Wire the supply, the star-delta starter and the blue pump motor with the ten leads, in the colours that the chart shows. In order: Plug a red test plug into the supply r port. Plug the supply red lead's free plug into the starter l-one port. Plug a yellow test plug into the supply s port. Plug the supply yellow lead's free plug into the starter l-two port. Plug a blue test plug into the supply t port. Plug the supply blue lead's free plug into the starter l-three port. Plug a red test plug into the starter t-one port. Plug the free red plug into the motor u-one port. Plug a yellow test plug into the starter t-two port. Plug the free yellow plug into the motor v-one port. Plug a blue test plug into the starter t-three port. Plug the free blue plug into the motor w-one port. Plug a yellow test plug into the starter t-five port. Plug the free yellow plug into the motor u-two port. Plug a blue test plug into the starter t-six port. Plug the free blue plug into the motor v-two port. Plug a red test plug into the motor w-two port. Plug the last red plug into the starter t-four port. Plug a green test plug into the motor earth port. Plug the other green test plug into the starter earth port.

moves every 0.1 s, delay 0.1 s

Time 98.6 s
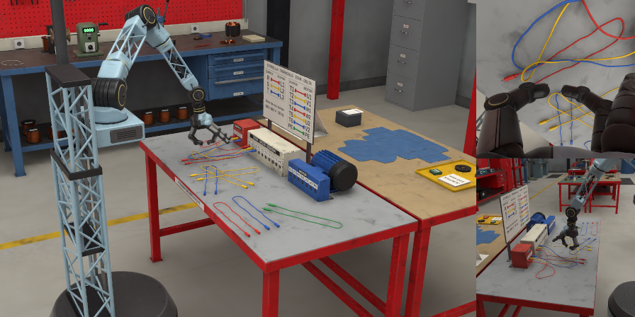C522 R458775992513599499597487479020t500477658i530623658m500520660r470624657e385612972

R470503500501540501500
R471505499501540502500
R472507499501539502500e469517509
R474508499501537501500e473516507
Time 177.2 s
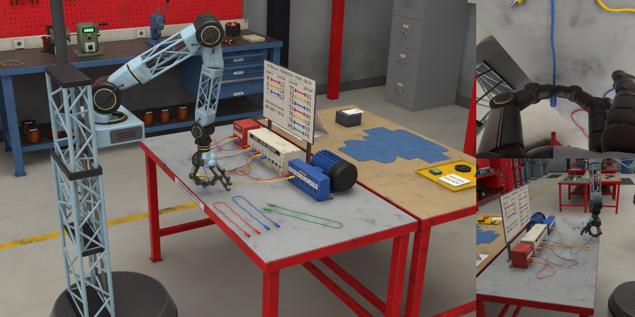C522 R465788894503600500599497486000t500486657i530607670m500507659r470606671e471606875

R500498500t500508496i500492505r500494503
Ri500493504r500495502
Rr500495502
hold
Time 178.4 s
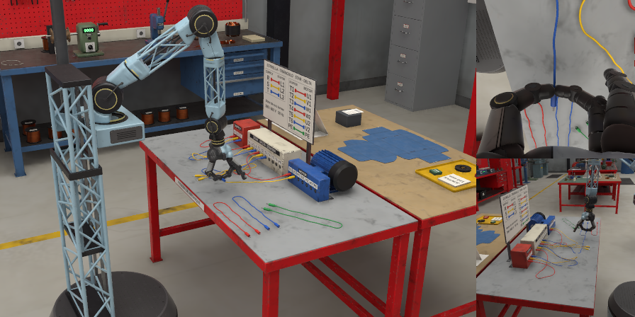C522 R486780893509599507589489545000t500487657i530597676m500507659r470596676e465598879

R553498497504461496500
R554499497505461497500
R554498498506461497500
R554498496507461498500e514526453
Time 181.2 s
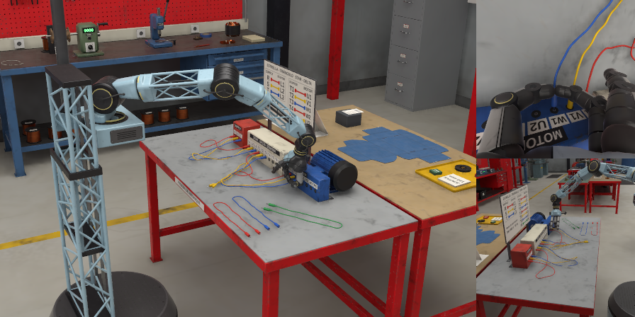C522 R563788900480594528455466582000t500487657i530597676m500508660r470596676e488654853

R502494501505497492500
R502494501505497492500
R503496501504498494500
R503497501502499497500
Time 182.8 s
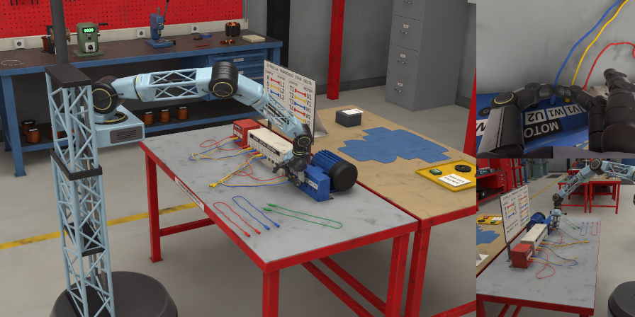C522 R565787901489593534447466578000t500486658i530597676m500508660r470596676e487651847

R501497500
hold
R501498500
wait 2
R500500500
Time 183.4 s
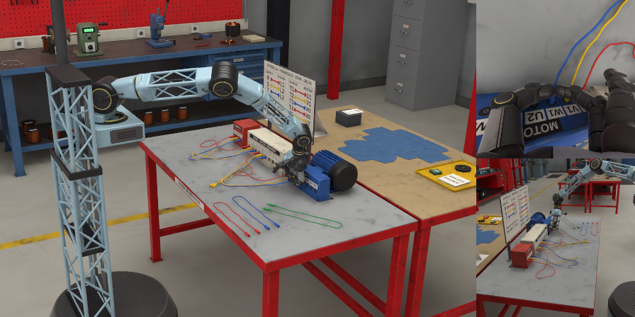C522 R565786901489593534447466578000t500486658i530597676m500508660r470596676e487651847

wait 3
Rm500487492
Rt500505496i500507496m500493495r500507497
Rt500497499i500519488m500504498r500520489
Rt500491501i500521487m500512500r500521487
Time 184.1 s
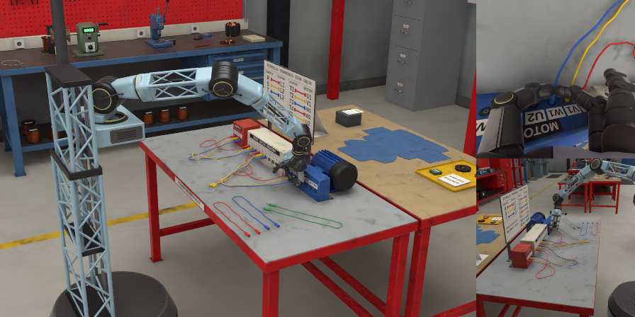C522 R565787901489593534447466578000t500486658i530598675m500508660r470597675e487651847

Rt500490501i500518488m500513501r500521485
Rt500491501i500512490
Rt500496500
Rt500499499i500505496m500501500
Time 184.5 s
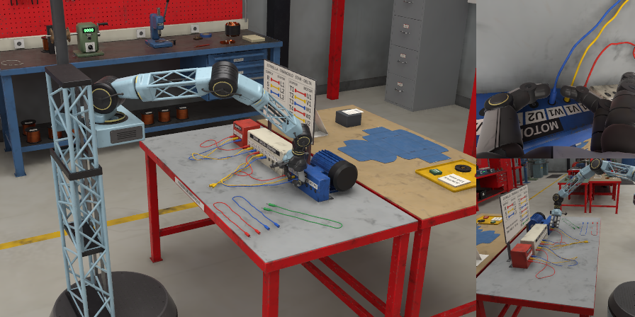C522 R565786901490593534447466578019t500478658i530621660m500519660r470622659e487651847

R499498500t500501500i500503497
R500491497t500501500i500505496
R498484494500502500500i500502498
R487479494499511500500
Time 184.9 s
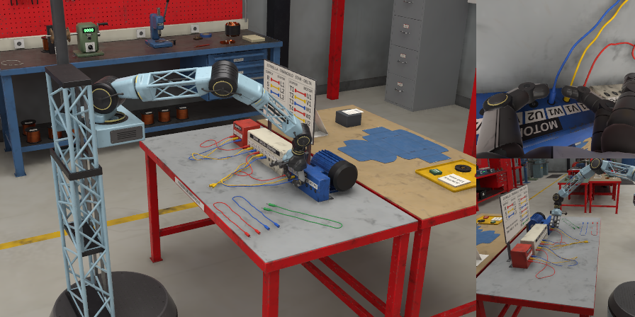C522 R565785901490593534447466578020t500477658i530623658m500521660r470624657e487649846

R474480496497520500500
R464486501496527500500
R459494505496531500500
R456499507496535501500
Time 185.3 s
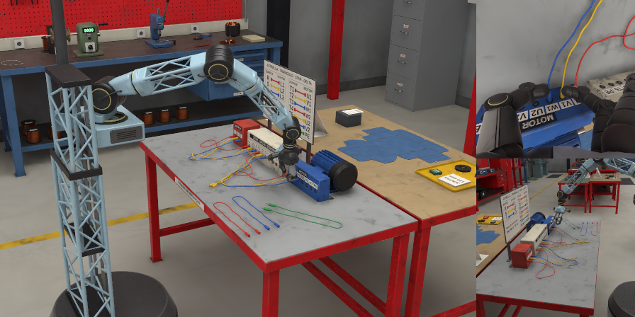C522 R555778899499595532469469590020t500477658i530625657m500521660r470624657e482631845

R453498508495537501500
R453498508495537502500
R456498508496535503500
R458499507496533503500
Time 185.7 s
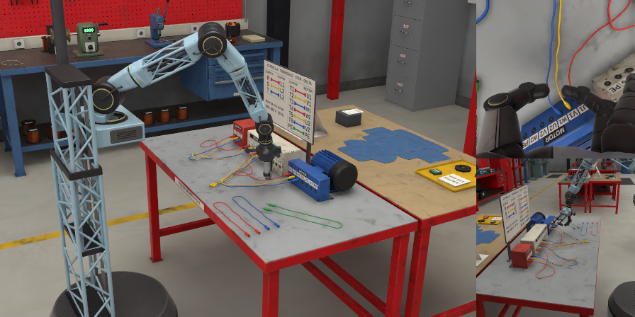C522 R536777902513597523522475594020t500477658i530625657m500521660r470624657e475611862

R459499507496533504500
R458499509496533504500
R457499509497535505500
R456499509498536505500
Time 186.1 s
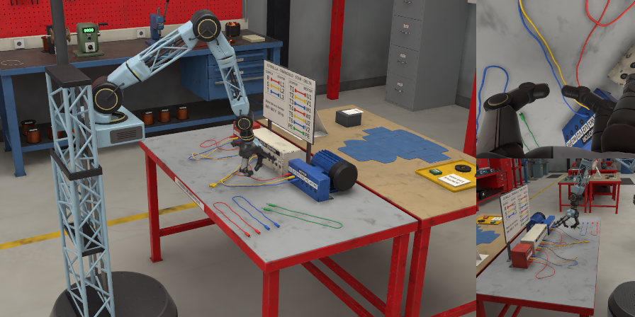C522 R518777905517598511566481572020t500477658i530625657m500521660r470624657e467602884

R455500509498537505500
R454501509499538506500
R453502510500538506500
R454503509501538506500
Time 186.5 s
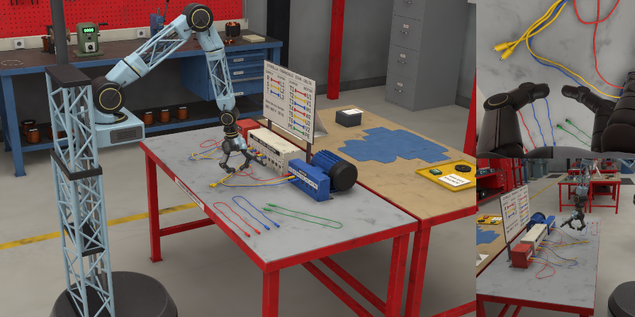C522 R499777908513599501596487525020t500477658i530625657m500521660r470624657e457597904

R456505508501536506500
R461507507502533505500
R470508506502525503500
R481506503501516502500
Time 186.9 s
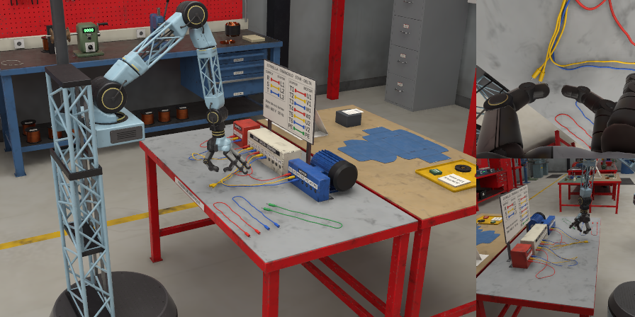C522 R478779911505600499594495466020t500477658i530625657m500521660r470624657e452597913

R490503502501508502500
hold
hold
hold
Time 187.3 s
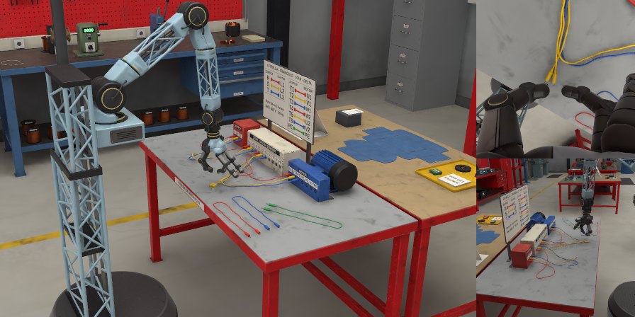C522 R475780912503600499590497456020t500477658i530625657m500521660r470624657e453597913

R498505495500501500500
R496511490500502500500
R495516484500503500500
R494518481500503500500
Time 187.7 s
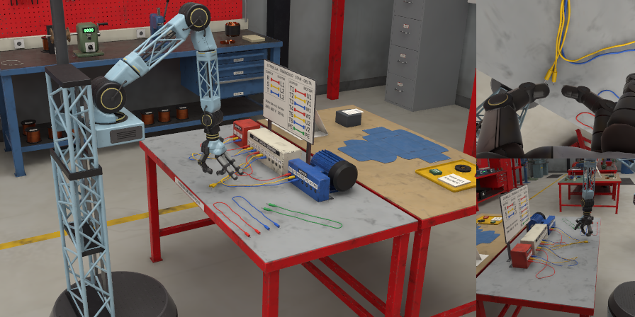C522 R474782910503600499589497455020t500477658i530625657m500521660r470624657e456599910

R493519481500504500500e527517461
R494521483501504500500e526521464
R495524486501503500500e526525466
R497522493e520523477
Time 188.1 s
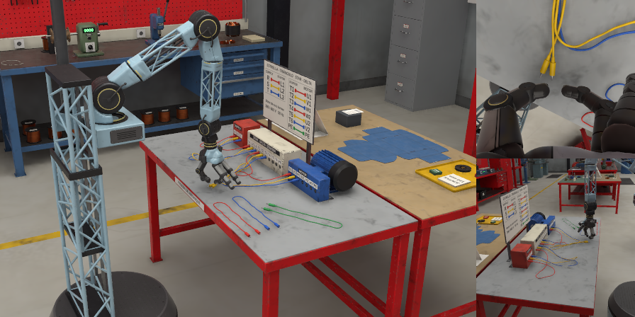C522 R471791902503600499587497450020t500477658i530625657m500521660r470624657e467607895

R501516500e511517492
R503508507e503508505
R503502512e498502513
R504500513e496499516
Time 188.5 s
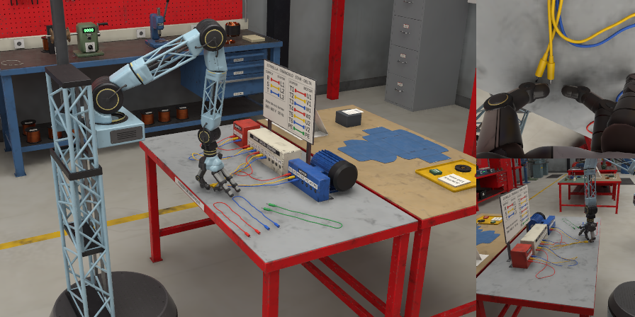C522 R471798902502600499586497449020t500477658i530625657m500521660r470624657e473614891

R503500514e495500517
R503500514
R504500513
R506500512
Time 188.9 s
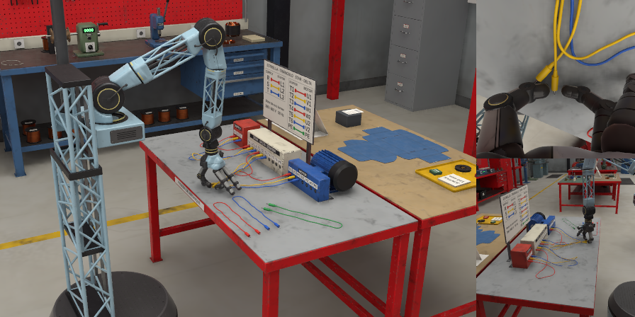C522 R473798907502600499586497449020t500477658i530625657m500521660r470624657e471614898

R508500512
R508501510
R506502508
R504502505
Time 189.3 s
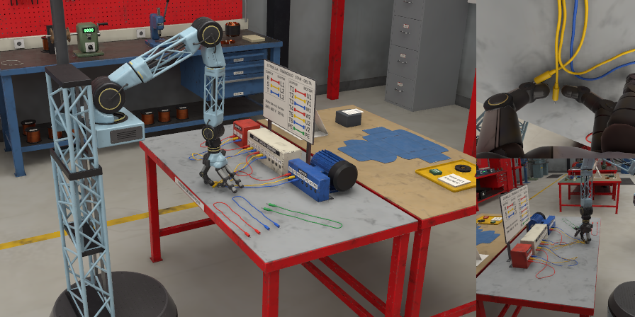C522 R475798912502600499586498449020t500477658i530625657m500521660r470624657e468614906

hold
Rt500499501
hold
Rm500499500
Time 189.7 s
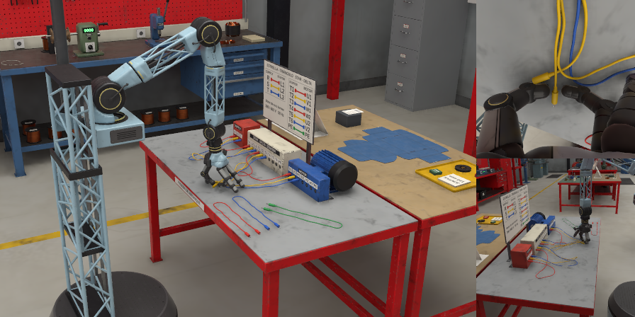C522 R476798914502600499586498449019t500478657i530625657m500520660r470624657e467614908

R501501501t500503501m500496500
R502501501t500504501m500495500
Rm500495500
Rt500503501m500495500
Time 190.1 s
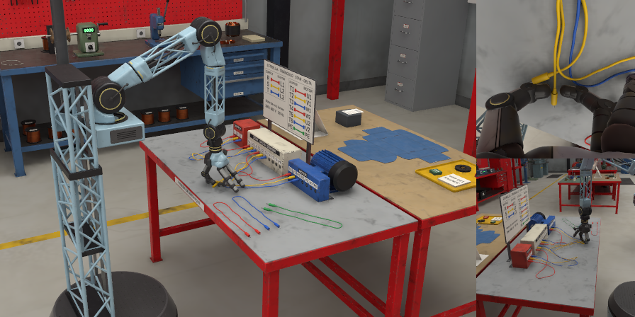C522 R477798914502600499586498449012t500481657i530625657m500516660r470624657e466614909

R501501499t500503501m500495500
Rt500503501m500495500
Rt500503500m500495500
Rt500504500m500495500
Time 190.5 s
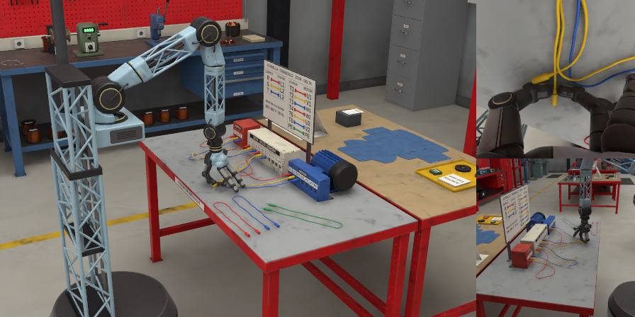C522 R477798914502600499586498449005t500484658i530625657m500511660r470624657e466614909

R500502499t500501499i500499501m500497498
Rt500505497i500493506m500491494r500496503
Rt500508495m500486491r500492507
R500501499t500508496i500492506
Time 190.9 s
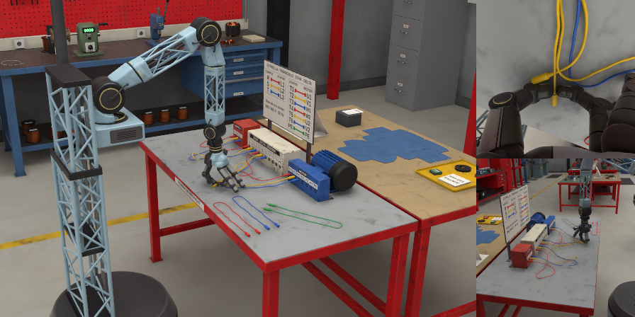C522 R477798914502600499586498449001t500485657i530621660m500510659r470622659e466614909

R500497499i500492506m500487493r500492506
R500491500i500492506r500492506
R500483500t500505498i500492505m500490495r500492506
R499476500t500503499i500492505m500494497r500492505
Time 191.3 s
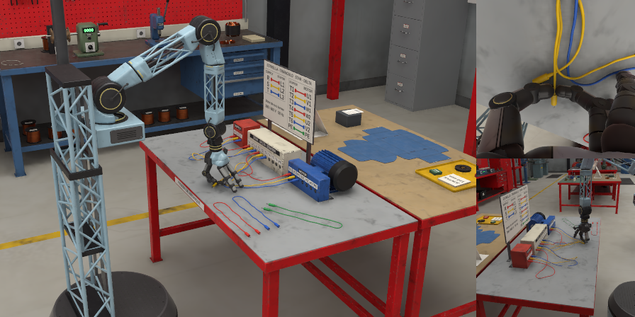C522 R477796914503600499586497449000t500485657i530612667m500509659r470612667e465613910

R499478500i500492505r500494504
R500484500i500492505r500498501
R501492500i500492505r500497502
R500497500i500492504
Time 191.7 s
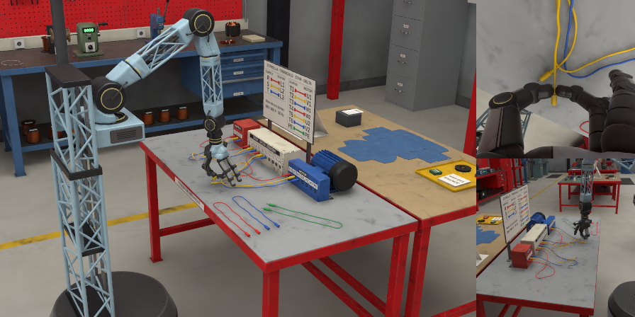C522 R477788914503600499586497449001t500485657i530603672m500509660r470606671e459605913

hold
Rr500499500
Ri500497501
R501499501499497500500
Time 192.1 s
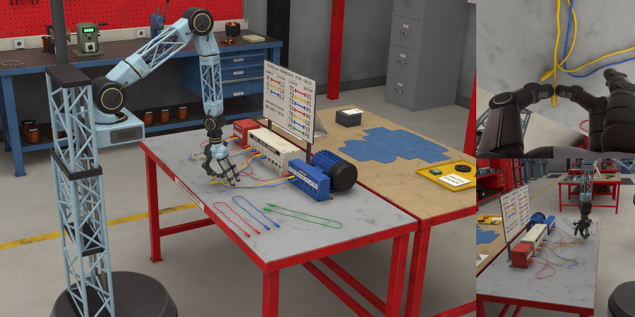C522 R477787914503600499586497449001t500485657i530596676m500509660r470603673e458604914

R504496503499492499500r500497501
R508492507499483498500r500495502
R512488509499473497500t500504498m500493496r500495502
R516487513500466496500t500505498m500492496r500495502
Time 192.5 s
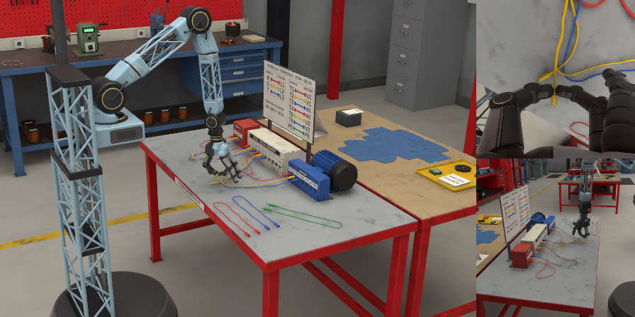C522 R480785916505600499594495466001t500485657i530594676m500509660r470599674e455603917

R519489515500462495500t500506497m500490495r500496502
R522491516501460495500t500507497m500489494
R523493517502460495500t500507496m500488493
R523496517503460495500t500508496m500487492
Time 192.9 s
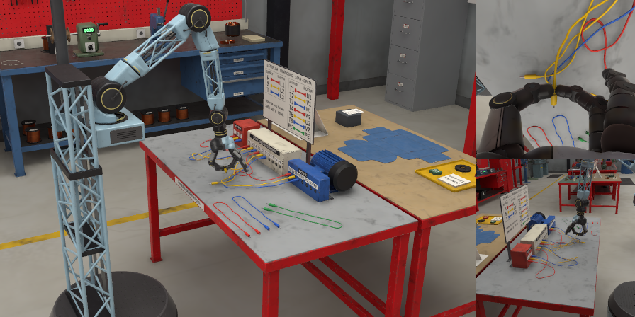C522 R488780923511599504597488522000t500485657i530594676m500509660r470595676e455599913

R524498517503460496500
R524498518504460497500
R525498518505460497500
R525498517505461498500
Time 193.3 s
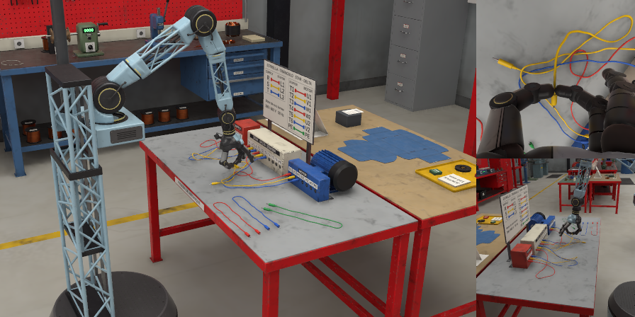C522 R498779930511598515566481573000t500486657i530594676m500509660r470595676e462601901

R525499517505461499500
R526499518506460499500e525524454
R527500517507460500500e525530455
R529501519506461501500e525537460
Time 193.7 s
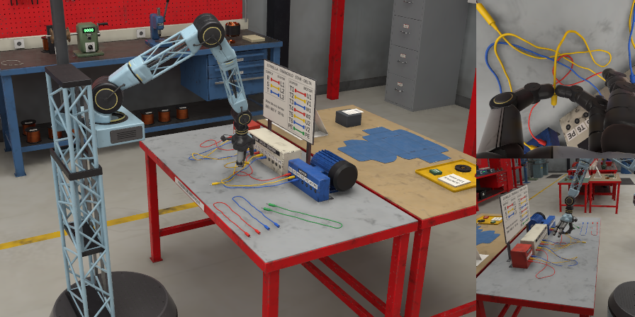C522 R509779938500597526513475596000t500486657i530594676m500509660r470595676e471608884

R531503521506461502500e525545468
R534509521505465502500
R538517521504474502500
R534520519502485501500
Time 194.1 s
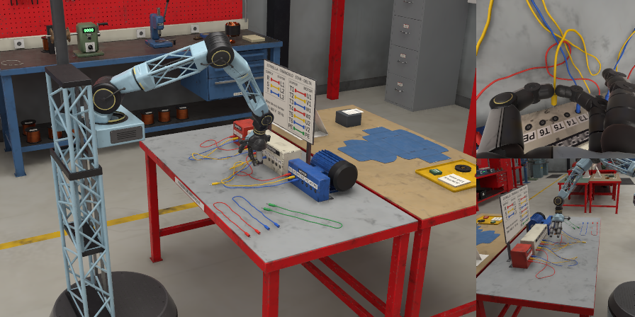C522 R523781947483594528462468587000t500486657i530594676m500509660r470595676e481626872

R525515514501494500500
R513508508
R505503502t500507497m500488494
Rt500506497m500490494
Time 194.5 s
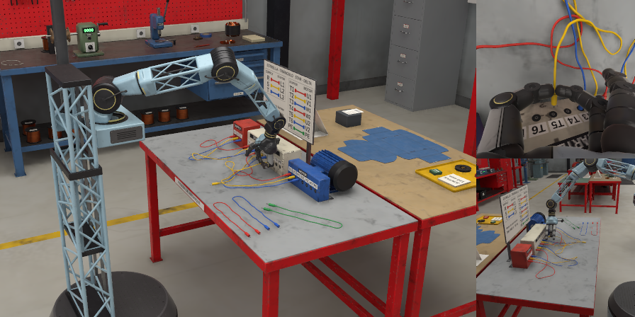C522 R532787952479594527454466582000t500486657i530594676m500509660r470595676e486642876

R500499500t500504499i500499500m500493497r500499500
Rt500504498
hold
Ri500501500
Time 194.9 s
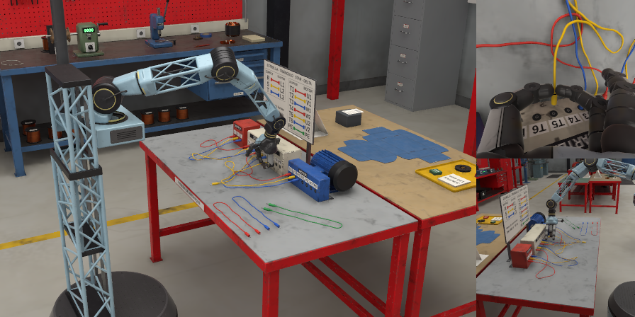C522 R532786952480594528454466582001t500485658i530593676m500509661r470593677e486642876

R501499500
R502497500
R503495501
R504496501
R504499502
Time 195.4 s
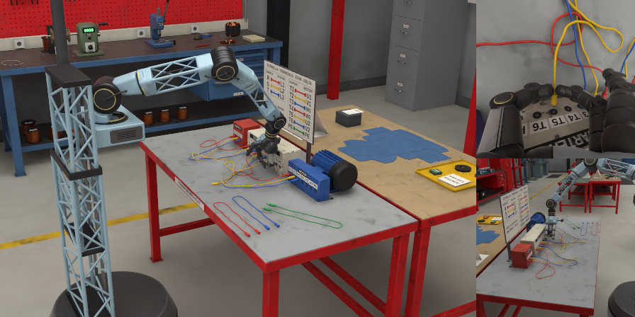C522 R533785952480594528454466582001t500485658i530594676m500509661r470594677e486641876

R504502503
R505502503
R504502503
R504502503
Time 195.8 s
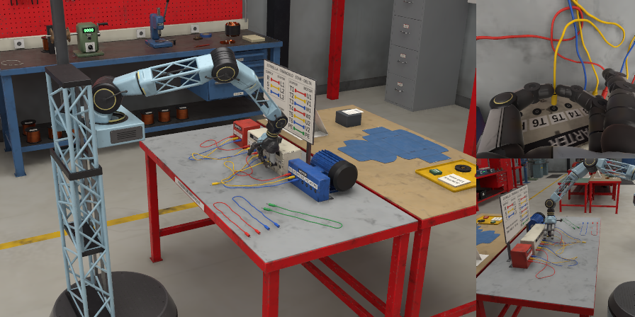C522 R535786953480594528454466582001t500485658i530594676m500509661r470594677e486643877

R504502503501500499500
R502501503503498496500
R501500503504497493500
R501500503505497492500r500501500
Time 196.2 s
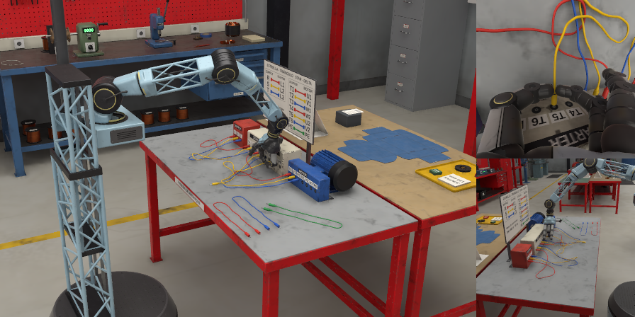C522 R536786954483594530452466580001t500485658i530594676m500509661r470594677e486643875

R501500503505498493500t500505497m500491495
R502500503503499496500t500506497m500490494
R503499503t500507496m500489493
Rt500508496m500487493
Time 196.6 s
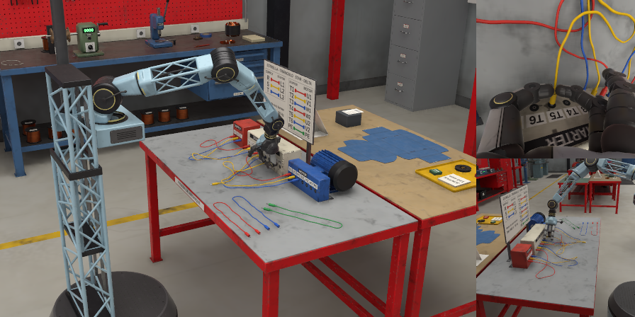C522 R536787955489593534447466578001t500485658i530594676m500509661r470595676e486642873

Rm500486492
Rt500509495m500486491
hold
hold
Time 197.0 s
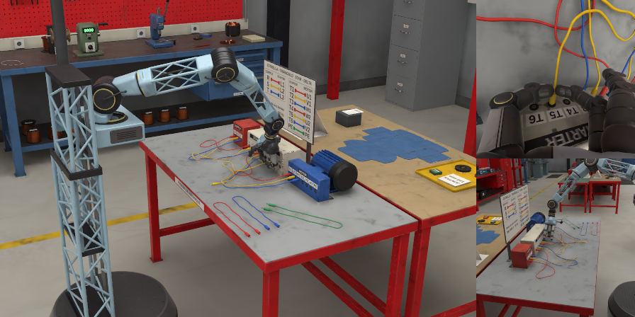C522 R537787955490593534447466578000t500485658i530594676m500509661r470595676e486642873

hold
hold
R503499502
R504499503
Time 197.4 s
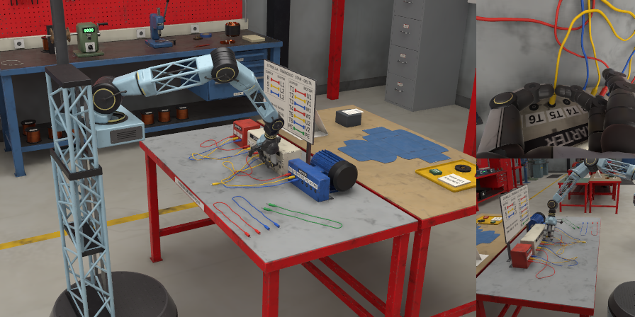C522 R537787955490593534447466578000t500485658i530594676m500509661r470595676e486642873

R506499504
R508499505
R509499506
R510499506
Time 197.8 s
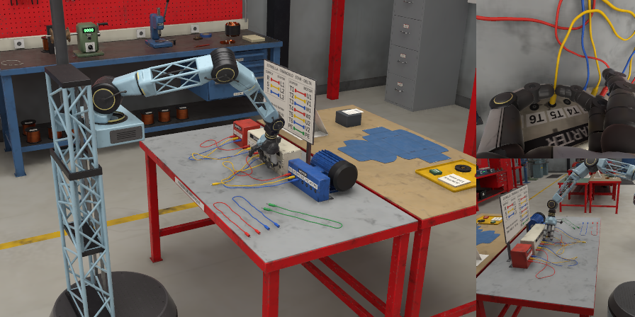C522 R537787955489593534448466578000t500486658i530594676m500509661r470595676e486643873

R508498506
R505498504
R504498504
hold
